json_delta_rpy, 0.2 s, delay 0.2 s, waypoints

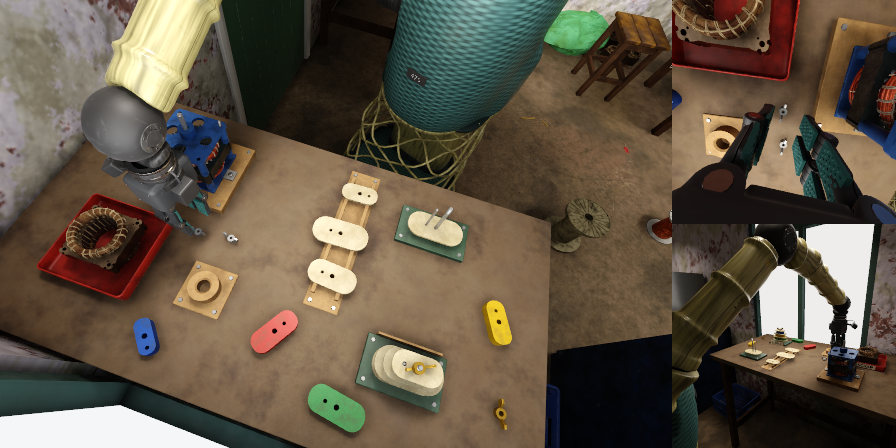R 873 -62 87, -1 0 -100, -97 -25 1, 36. Camera 938 293 642, -38 -23 -89, -66 75 9

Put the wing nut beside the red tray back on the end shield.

{"arm": {"position": {"x": 0.9, "y": -0.1, "z": -13.5}, "rotation": {"roll": 0.2, "pitch": -0.6, "yaw": -0.4}}}
